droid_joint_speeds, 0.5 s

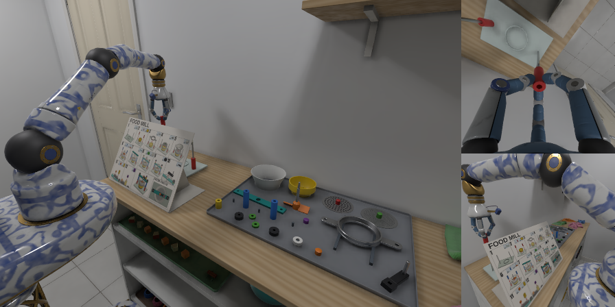R joints -16 46 6 50 -5 84 -69, 621 194 246, 0 0 -100, 0 100 0, 15, tips 0 -14 146, 14 8 146, -14 9 146. Torso joints 579. Base. Camera -96 -708 504, 76 52 -38, 57 -83 0

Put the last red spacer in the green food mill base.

[0.01, 0.00, 0.00, 0.07, 0.00, -0.07, 0.00, 1.00, 0.000, 0.000, 0.000, 0.000, 0.000, 0.000, 0.000, 0.000, 0.000, 0.000, 0.000, 0.000, 0.000]
